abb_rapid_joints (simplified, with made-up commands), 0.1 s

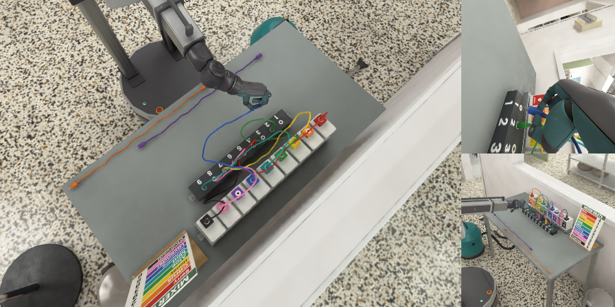R joints 1 76 107 60 -43 -120, 761 98 120, 62 1 -78, 25 95 21, 0, tips 17 36 104, 19 59 104, 7 32 70, -8 29 64, -17 31 56. Torso joints 662. Base. Camera 1008 -258 948, -20 18 -96, 61 79 2
MoveAbsJ [1.4,76.2,107.1,60.4,-42.7,-120.0], v10, fine, tool0;
g_MoveTo 0.0;
Set_thumb [17.3,35.9,104.2];
Set_index [18.9,59.0,103.8];
Set_middle [6.9,32.5,69.5];
Set_ring [-7.7,28.7,63.9];
Set_little [-17.1,31.1,56.4];
Set_torso [661.9];
Set_base [0.0,0.0,0.0];

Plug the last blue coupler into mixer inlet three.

MoveAbsJ [2.9,75.6,139.3,62.3,-39.9,-135.9], v1500, fine, tool0;
Set_thumb [19.3,50.8,95.2];
Set_index [21.7,45.5,94.9];
Set_middle [6.9,32.7,69.0];
Set_ring [-8.6,29.3,63.0];
Set_little [-16.2,31.1,56.6];
